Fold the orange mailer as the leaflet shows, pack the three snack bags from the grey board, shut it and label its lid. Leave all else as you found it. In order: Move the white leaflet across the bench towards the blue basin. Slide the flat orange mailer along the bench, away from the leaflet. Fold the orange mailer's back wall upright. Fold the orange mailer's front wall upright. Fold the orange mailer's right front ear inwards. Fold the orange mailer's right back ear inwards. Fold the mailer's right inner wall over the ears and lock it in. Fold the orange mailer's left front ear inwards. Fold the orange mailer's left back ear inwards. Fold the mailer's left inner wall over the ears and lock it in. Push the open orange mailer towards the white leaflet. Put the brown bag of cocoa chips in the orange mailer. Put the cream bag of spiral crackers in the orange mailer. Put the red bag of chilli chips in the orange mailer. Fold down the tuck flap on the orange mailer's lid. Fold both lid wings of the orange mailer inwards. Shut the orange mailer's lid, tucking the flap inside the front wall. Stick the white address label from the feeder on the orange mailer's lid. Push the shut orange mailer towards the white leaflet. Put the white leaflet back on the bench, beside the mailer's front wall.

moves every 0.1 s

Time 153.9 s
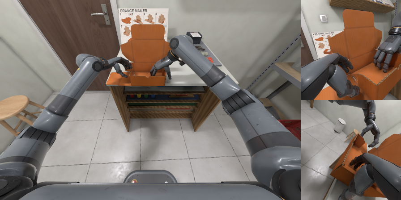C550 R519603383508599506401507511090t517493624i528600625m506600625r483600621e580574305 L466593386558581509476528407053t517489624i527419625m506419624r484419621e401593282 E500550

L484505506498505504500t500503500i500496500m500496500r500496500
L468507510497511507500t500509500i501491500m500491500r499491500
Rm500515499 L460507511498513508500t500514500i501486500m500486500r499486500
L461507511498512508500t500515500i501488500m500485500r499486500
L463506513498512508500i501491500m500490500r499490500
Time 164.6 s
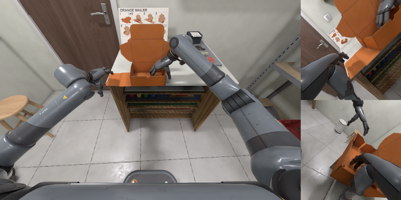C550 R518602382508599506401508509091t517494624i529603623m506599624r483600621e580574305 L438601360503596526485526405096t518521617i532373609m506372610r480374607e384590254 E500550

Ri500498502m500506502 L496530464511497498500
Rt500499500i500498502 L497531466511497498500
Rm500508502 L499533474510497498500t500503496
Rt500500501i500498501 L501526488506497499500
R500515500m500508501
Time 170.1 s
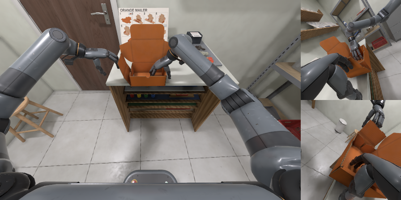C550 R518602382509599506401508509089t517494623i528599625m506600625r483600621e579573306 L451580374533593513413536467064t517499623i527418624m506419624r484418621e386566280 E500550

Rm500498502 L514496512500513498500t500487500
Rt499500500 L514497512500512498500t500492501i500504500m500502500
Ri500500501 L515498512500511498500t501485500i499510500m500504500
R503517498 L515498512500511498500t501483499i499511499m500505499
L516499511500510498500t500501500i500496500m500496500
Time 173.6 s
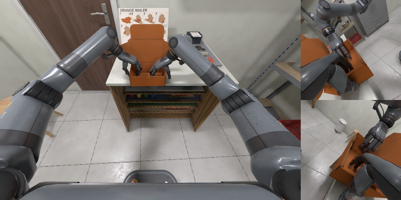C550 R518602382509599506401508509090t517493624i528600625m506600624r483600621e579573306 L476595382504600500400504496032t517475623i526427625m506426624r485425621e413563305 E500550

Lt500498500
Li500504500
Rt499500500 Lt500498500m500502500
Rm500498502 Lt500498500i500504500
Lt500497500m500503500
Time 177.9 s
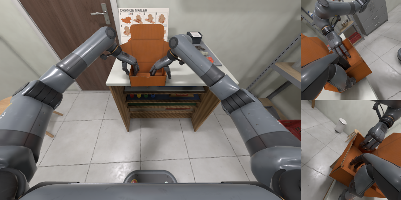C550 R518602382509599506401509509091t517493623i528600625m506600625r483600621e580574306 L474596382501600501400501496006t517464622i525442624m506441623r486438620e413563305 E500550

L503502502499500508500t500490497r500501500
L503502502499500507500t500489497i500504499
Lt500491497i500503499
Lt500492498
Lt500493498i500502500
Lt500494498i500501500
Lt500496499m500501500
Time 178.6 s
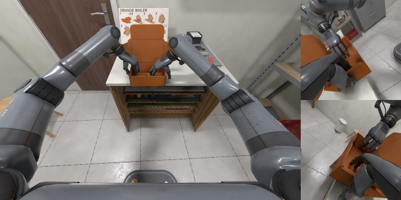C550 R518602382509599506401509510091t517493623i528600625m506600625r483600621e579574306 L474596382493600500400493496006t517464623i525442624m506441623r486439620e415561306 E500550

Ri500498500 L501499502501501500500t500499500i500500499m500501500
L501495502t500501500m500499500r500499500
Rt499500500 L500491502501501500500i500499500m500498500r500498500
Rm500499501 L500489501501501500500t500501500i500498501m500497500r500497500
L499485501501501500500t500502500i500497501m500497500r500497500e498490501
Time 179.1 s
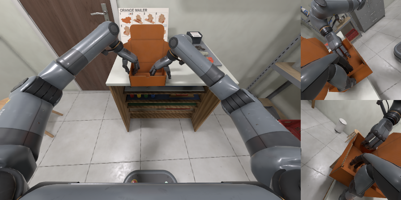C550 R518602382509599506401508509090t517493623i528600624m506600624r483600621e579574305 L474591382493600503400493497011t517466623i525440624m506438624r486437620e414560306 E500550

L498480502t500508500i501493500m500493500r499493500
Ri500499501 L497476502t500514500i501487500m500487501r499489500
Rm500499502 L494478502t500513500i501488500r499490500
L488483502
L485493502i500497500
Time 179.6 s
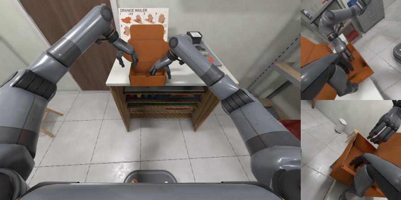C550 R518602382509599506401508509091t516493623i528600625m506601624r483600621e579573306 L470580382493600503400493498039t517481623i526426624m506425624r485425621e413554307 E500550

Rm500498502 L488503502
L493510502i500499500
L498512502
L499512502
L500512502
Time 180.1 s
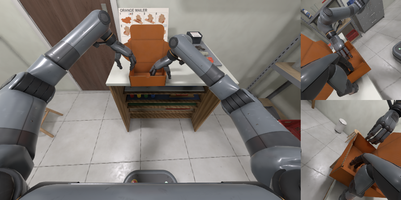C550 R518602382509599506401508509090t516493623i528599625m506601625r483600621e579573306 L468584382494600504400494498040t517482623i526425624m506425624r485425621e411556305 E500550

Ri500500499 L500511502
hold
Li500499501m500498501
hold
Ri500500501m500498502 Lm500497501
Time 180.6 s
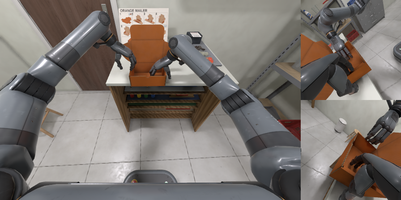C550 R518602383509599506401509510090t516493623i528600624m506601624r483600621e579574306 L468584382495600504400495498039t517482623i526426624m506426624r485425621e411557306 E500550

Li500498501
hold
Lm500496501
Li500498501
R501512499t500504500i500498500m500496501r500497500 L498507501t500503500i500494501m500493501r500497500
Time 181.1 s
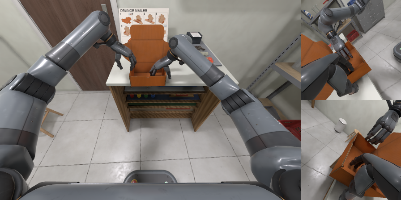C550 R518602382509599506401509510090t516493623i528600625m506601625r483600621e579574306 L468584382495600504400495497040t517482623i526425625m506425624r485424621e411557306 E500550

R501494499t500510500i499493499m500491500r501492500 L498495498500496501500t500504500i501493501m500492501r500496500
R503473498497499496500t500512500i499489500m500488500r501489500 L499484493500491500500i501493500m500492501
R507454497499501500500t500512500i499489500m500489500r501489500 L500479486501487498500i500498499m500497500e479494488
R512451492500504503500t500512500i499488500m500488500r501489500 L502483481501484496500i500501499m500502499e475498483
R515458489500508507500t500505500i499490500m500490500r501490500 L505492480501483495500i500502499m500504499e475503481
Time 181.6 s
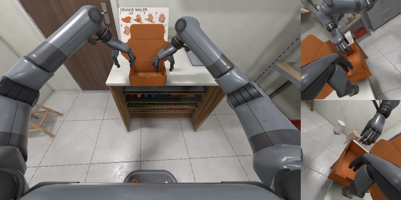C550 R522584379508600504401508513056t517511624i527583625m506584625r484584621e581567306 L468576375498600504403498476050t516485623i527420625m506419625r485421620e403555300 E500550

R516469488500511509500t500504500i500496500m500495500r500495500 L507499482501483495500i500502500m500503500e477503481
R510484485500513507500t500499500m500500499r500497500 L509502483501484495500
R503493481501515505500t501513499i500493499m500497499 L509501482502484494500
R497498479501517505500t500501500i500498500m500498500 L508501481502483494500
R496499479501517505500t500506499i500496499m500497500 L507502481501483494500
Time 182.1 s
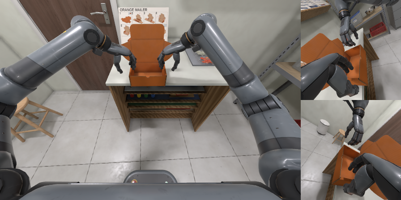C550 R524577370497600505408495540044t517517623i526577625m506579624r485580621e594572298 L472576365506600507415509447048t516486623i526421625m506421625r485421620e392557289 E500550

R496500479501517505500t500496500i500502500m500500501 L508503482502483494500
R496501479501517505500i500502500 L509504483503484495500
R495502480501517505500 L509506484504484495500
R495503481502517504500 L508509484505484495500
R494506482503517504500 L508511485506484495500
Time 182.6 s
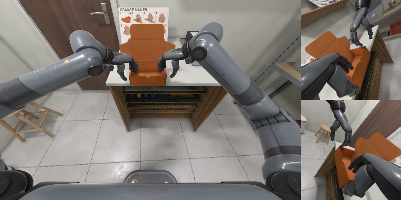C550 R522578359491599511426486566048t517515623i526579625m506579625r485579621e601579289 L477579357512598517437520425048t516486623i526421625m506421625r485421620e385559280 E500550

R493508483505516505500 L508511485507485495500
R493510484506515505500e508514482 L509512485507485495500
R493511485507515505500 L509513486507485495500
R492511485507515505500 L508515488507486496500
R492513485507515505500 L507521492506489497500
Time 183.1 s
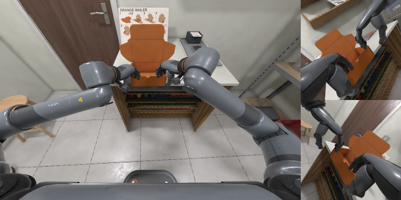C550 R518583352487596524448473581048t517515623i526579625m506579625r485579621e604588280 L481585350514594531459534415048t516486623i526421625m506421625r485421621e384569275 E500550

R493515488506514504500 L504532500504493498500
R494521492505512504500 L502538506e505521495
R496532500503508502500 L500526505
R498537508502503501500 L500509504
R500525516 L500501511
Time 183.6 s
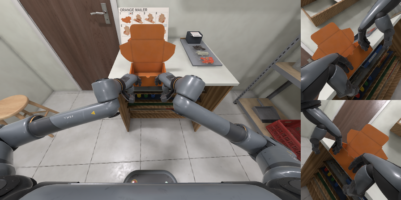C550 R515598352487593534465464586048t517515623i526579625m506579625r485579621e602598272 L482598352514593535465538414048t516486623i526421625m506421625r485421621e386578274 E500550

R501509523 L500499522
R500502532 L499500532
R499501538 L499500538
R500500543e489490523 L499500543
R500500546500501500500e488489525 L499499546
